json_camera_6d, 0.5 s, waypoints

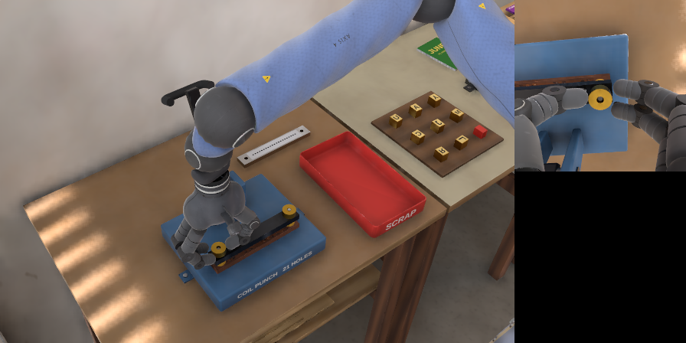R -72 151 1115, 1 72 70, -89 33 -32, 28, tips 0 -26 159, 15 24 160, -15 25 160. Camera 1779, -1 -71 -71
{"arm": {"position": [-0.072, 0.151, 1.115], "rotation": [0.454, 0.617, -0.643, -0.891, 0.327, -0.316], "gripper": 0.028, "thumb": [0.000, -0.026, 0.159], "index": [0.015, 0.024, 0.160], "middle": [-0.015, 0.025, 0.160]}}

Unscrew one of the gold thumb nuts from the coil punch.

{"arm": {"position": [-0.071, 0.152, 1.115], "rotation": [-0.209, 0.687, -0.696, -0.978, -0.135, 0.160], "gripper": 0.019, "thumb": [0.000, -0.024, 0.158], "index": [0.015, 0.018, 0.160], "middle": [-0.015, 0.019, 0.160]}}
